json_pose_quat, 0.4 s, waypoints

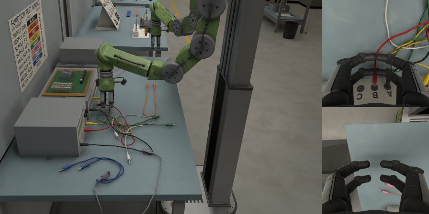R 250 -545 94, 0 0 -100, -1 100 0, 20, tips 18 -18 131, 18 18 130, -18 18 130, -18 -18 130. L 495 119 32, -3 10 -99, -1 100 10, 0, tips 18 7 131, 18 -6 132, -18 -8 128, -18 7 128. Base. Camera 354 1445 781, -7 -87 -49, -100 5 5
{"right": {"position": [0.250, -0.545, 0.094], "rotation": [0.002, 0.004, -1.000, 0.000], "gripper": 0.020, "thumb": [0.018, -0.018, 0.131], "index": [0.018, 0.018, 0.130], "middle": [-0.018, 0.018, 0.130], "ring": [-0.018, -0.018, 0.130]}, "left": {"position": [0.495, 0.119, 0.032], "rotation": [0.013, 0.006, -0.999, -0.049], "gripper": 0.000, "thumb": [0.018, 0.007, 0.131], "index": [0.018, -0.006, 0.132], "middle": [-0.018, -0.008, 0.128], "ring": [-0.018, 0.007, 0.128]}, "base": [0.000, 0.000, 0.000]}

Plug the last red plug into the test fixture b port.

{"left": {"position": [0.510, 0.119, 0.029], "rotation": [0.012, 0.006, -0.999, -0.049], "thumb": [0.018, -0.014, 0.112], "index": [0.018, 0.026, 0.102], "middle": [-0.018, 0.019, 0.105], "ring": [-0.018, -0.019, 0.106]}}
